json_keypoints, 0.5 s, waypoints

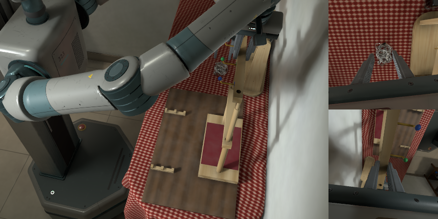R 673 -21 471, -2 25 -97, -100 -3 1, 21. L 628 382 70, 0 0 -100, 100 2 0, 51. Base. Camera 616 -713 1113, -13 58 -80, 97 22 0
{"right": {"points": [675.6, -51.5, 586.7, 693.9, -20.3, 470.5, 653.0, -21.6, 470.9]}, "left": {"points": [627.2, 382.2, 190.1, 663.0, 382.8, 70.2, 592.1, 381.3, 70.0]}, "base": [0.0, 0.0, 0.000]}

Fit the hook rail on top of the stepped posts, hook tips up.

{"right": {"points": [682.8, -50.1, 577.5, 691.9, -19.1, 461.5, 671.7, -19.7, 461.5]}, "left": {"points": [627.3, 382.3, 190.0, 663.0, 382.9, 70.1, 592.2, 381.4, 69.9]}, "base": [-0.1, -0.1, 0.000]}
